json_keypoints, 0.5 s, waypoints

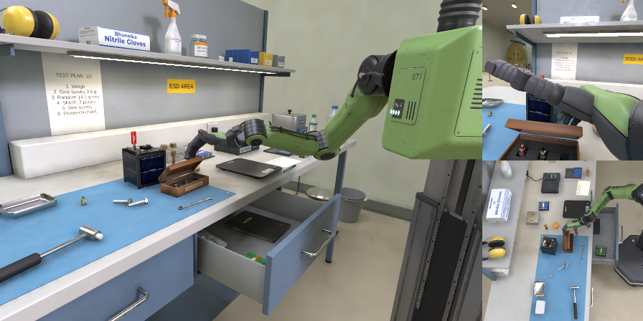R 555 -389 281, 66 12 -75, 57 -73 38, 41, tips 123 5 34, 21 61 126, 4 61 125, -13 62 121. Camera 559 543 532, -17 -95 -26, -99 17 4
{"arm": {"points": [476.7, -403.0, 370.5, 538.0, -366.4, 269.3, 572.7, -410.9, 292.6], "thumb": [122.9, 5.0, 34.0], "index": [21.2, 60.8, 125.7], "middle": [4.2, 61.1, 125.4], "ring": [-12.9, 61.7, 121.4]}}

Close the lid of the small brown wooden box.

{"arm": {"points": [473.0, -362.5, 351.8, 506.9, -341.9, 234.6, 548.0, -381.4, 255.2], "thumb": [123.0, 3.8, 33.4], "index": [20.7, 61.2, 126.0], "middle": [4.3, 61.3, 125.2], "ring": [-12.4, 60.5, 121.6]}}
